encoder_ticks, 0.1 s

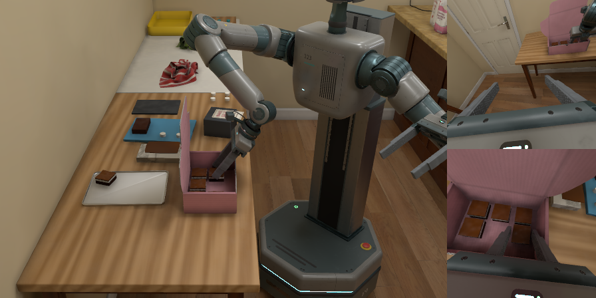R joints 110 3 -124 110 -101 83 150, 586 -58 857, 41 -40 -82, -69 -72 0, 56. L joints -14 51 66 138 -86 88 -10, 410 474 1047, 80 -32 -50, -45 -88 -15, 128. Torso joints 619. Base. Camera 1470 913 1708, -59 -63 -51, -73 69 -1
3300,2083,642,3299,903,2990,3749,56,1893,2630,2796,3620,1066,3054,1931,128,619,0,0,2048

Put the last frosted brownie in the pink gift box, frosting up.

3367,2101,691,3315,972,3018,3710,56,1894,2630,2797,3620,1066,3054,1931,128,619,0,0,2048
